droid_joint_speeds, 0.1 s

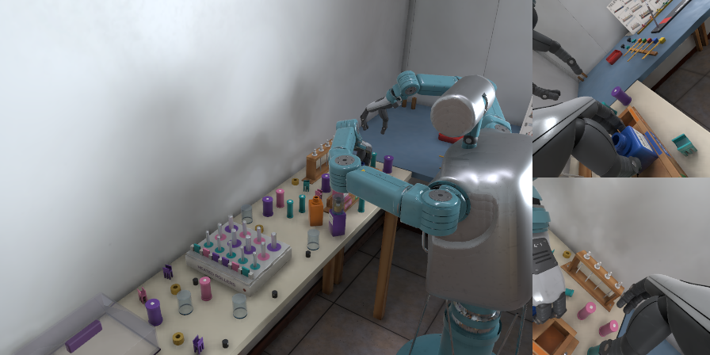R joints 127 67 -96 116 77 -75 51, 539 -300 998, 0 0 -100, 100 1 0, 55, tips 15 12 124, 21 82 126, 4 82 125. L joints 101 -6 -86 62 100 -58 -26, 517 -174 890, 1 -1 -100, 0 100 -1, 39, tips 15 -19 124, 21 -72 126, 4 -73 125. Torso joints 190. Base. Camera -172 1290 1784, 53 -68 -50, -80 -60 -2

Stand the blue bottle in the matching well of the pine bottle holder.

[0.00, 0.00, 0.00, 0.00, 0.00, 0.00, 0.00, 0.34, 0.000, 0.000, 0.000, 0.000, 0.000, 0.000, 0.000, 0.000, 0.000, 0.02, -0.01, 0.04, -0.03, 0.03, -0.05, -0.06, 0.58, -0.001, 0.029, 0.001, 0.001, -0.026, 0.000, 0.000, -0.016, 0.000, 0.000, 0.000, 0.000, 0.00]
